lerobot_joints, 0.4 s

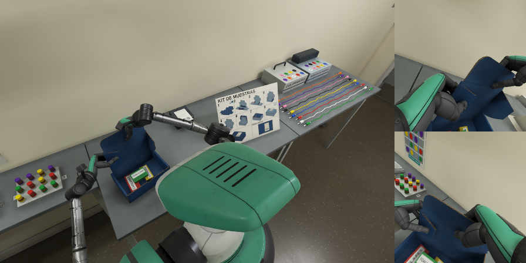R joints 77 25 -51 96 45 -87 54, 597 -32 1033, 4 20 -98, 100 4 5, 0, tips 16 40 124, 21 52 125, 4 50 125, -12 50 121, -26 49 109. L joints 40 32 -28 92 88 -44 32, 594 49 964, -8 -94 -34, -100 9 -1, 2, tips 17 -35 122, 21 -53 125, 4 -52 124, -12 -52 119, -28 -50 109. Torso joints 228. Base. Camera -56 194 1752, 47 -50 -73, -70 -71 3
{"right_j1.pos": 76.9, "right_j2.pos": 25.4, "right_j3.pos": -51.5, "right_j4.pos": 96.0, "right_j5.pos": 44.9, "right_j6.pos": -86.8, "right_j7.pos": 53.9, "right_grip.pos": 0, "right_thumb_x.pos": 15.8, "right_thumb_y.pos": 39.9, "right_thumb_z.pos": 123.6, "right_index_x.pos": 21.4, "right_index_y.pos": 51.7, "right_index_z.pos": 125.2, "right_middle_x.pos": 4.2, "right_middle_y.pos": 50.4, "right_middle_z.pos": 125.4, "right_ring_x.pos": -11.8, "right_ring_y.pos": 49.5, "right_ring_z.pos": 121.0, "right_little_x.pos": -25.7, "right_little_y.pos": 49.2, "right_little_z.pos": 109.1, "left_j1.pos": 40.4, "left_j2.pos": 32.2, "left_j3.pos": -27.8, "left_j4.pos": 91.6, "left_j5.pos": 88.3, "left_j6.pos": -44.1, "left_j7.pos": 31.7, "left_grip.pos": 2, "left_thumb_x.pos": 17.2, "left_thumb_y.pos": -35.0, "left_thumb_z.pos": 121.8, "left_index_x.pos": 21.0, "left_index_y.pos": -52.8, "left_index_z.pos": 124.9, "left_middle_x.pos": 4.4, "left_middle_y.pos": -52.0, "left_middle_z.pos": 124.1, "left_ring_x.pos": -11.7, "left_ring_y.pos": -51.9, "left_ring_z.pos": 119.2, "left_little_x.pos": -27.7, "left_little_y.pos": -50.2, "left_little_z.pos": 109.4, "t1.pos": 228.1, "forward.pos": 0.0, "left.pos": 0.0, "turn_left.pos": 0.0}

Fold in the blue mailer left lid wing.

{"right_j1.pos": 77.7, "right_j2.pos": 25.0, "right_j3.pos": -51.3, "right_j4.pos": 95.6, "right_j5.pos": 45.0, "right_j6.pos": -87.5, "right_j7.pos": 54.0, "right_grip.pos": 0, "right_thumb_x.pos": 15.8, "right_thumb_y.pos": 38.9, "right_thumb_z.pos": 123.6, "right_index_x.pos": 21.8, "right_index_y.pos": 52.9, "right_index_z.pos": 125.3, "right_middle_x.pos": 3.8, "right_middle_y.pos": 51.7, "right_middle_z.pos": 125.7, "right_ring_x.pos": -12.4, "right_ring_y.pos": 50.8, "right_ring_z.pos": 121.1, "right_little_x.pos": -25.5, "right_little_y.pos": 50.6, "right_little_z.pos": 109.1, "left_j1.pos": 40.2, "left_j2.pos": 32.0, "left_j3.pos": -28.1, "left_j4.pos": 91.5, "left_j5.pos": 88.1, "left_j6.pos": -44.2, "left_j7.pos": 31.6, "left_grip.pos": 0, "left_thumb_x.pos": 16.1, "left_thumb_y.pos": -63.9, "left_thumb_z.pos": 107.9, "left_index_x.pos": 18.7, "left_index_y.pos": -26.3, "left_index_z.pos": 110.0, "left_middle_x.pos": 5.4, "left_middle_y.pos": -40.9, "left_middle_z.pos": 117.1, "left_ring_x.pos": -11.7, "left_ring_y.pos": -52.1, "left_ring_z.pos": 119.4, "left_little_x.pos": -27.8, "left_little_y.pos": -50.1, "left_little_z.pos": 109.4, "t1.pos": 227.8, "forward.pos": -0.1, "left.pos": 0.0, "turn_left.pos": 0.0}
